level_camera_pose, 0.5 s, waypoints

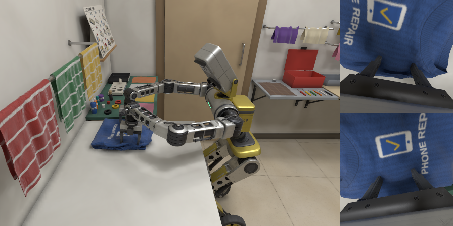R -243 715 1151, -14 99 0, -99 -14 -3, 79. L -205 718 977, -14 99 -1, 99 14 3, 79. Base. Camera 1526, 1 48 88, 100 -2 0
R439679538486599500401486497079 L449679494486599499599514503079 B500500500

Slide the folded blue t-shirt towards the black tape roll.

R429677537472596499404472497079 L439678494472596499596528503079
